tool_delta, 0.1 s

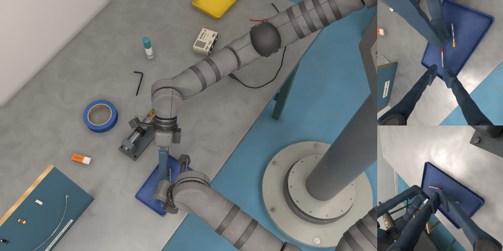R -150 1053 334, -12 75 -65, 0 65 76, 0. L -157 1048 259, -43 89 16, 84 46 -28, 14. Camera 1093, -6 90 42, 100 7 0

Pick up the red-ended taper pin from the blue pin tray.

R502501502500501501501 L500499502501499501500
